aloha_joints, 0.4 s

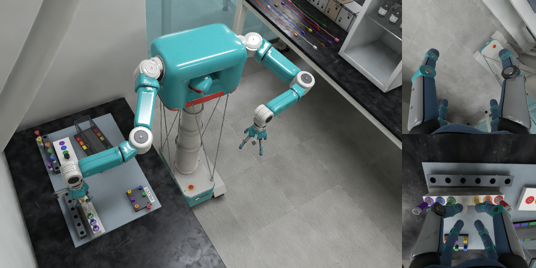R joints 67 32 108 69 108 89 -49, 333 -706 134, -1 0 -100, -75 66 1, 34, tips 0 -24 123, 24 0 123, 0 24 123, -24 0 123. L joints 68 42 -71 110 -103 88 -12, 398 131 152, 0 0 -100, -3 -100 0, 126, tips 0 73 123, 73 0 123, 0 -73 123, -73 0 123. Torso joints 501. Base. Camera 1101 -677 1483, -51 35 -79, 47 88 9
[1.193, 0.734, -1.242, 1.914, -1.805, 1.531, -0.204, 1.00, 0.000, 0.073, 0.123, 0.073, 0.000, 0.123, 0.000, -0.073, 0.123, -0.073, 0.000, 0.123, 1.169, 0.565, 1.883, 1.200, 1.879, 1.558, -0.848, 0.27, 0.000, -0.024, 0.123, 0.024, 0.000, 0.123, 0.000, 0.024, 0.123, -0.024, 0.000, 0.123, 0.501, 0.000, 0.000, 0.000]

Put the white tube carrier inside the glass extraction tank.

[1.192, 0.735, -1.243, 1.918, -1.805, 1.534, -0.196, 1.00, 0.000, 0.073, 0.123, 0.073, 0.000, 0.123, 0.000, -0.073, 0.123, -0.073, 0.000, 0.123, 1.185, 0.561, 1.870, 1.107, 1.871, 1.539, -0.770, 0.27, 0.000, -0.023, 0.123, 0.023, 0.000, 0.123, 0.000, 0.023, 0.123, -0.024, 0.000, 0.123, 0.501, -0.014, 0.001, -0.019]
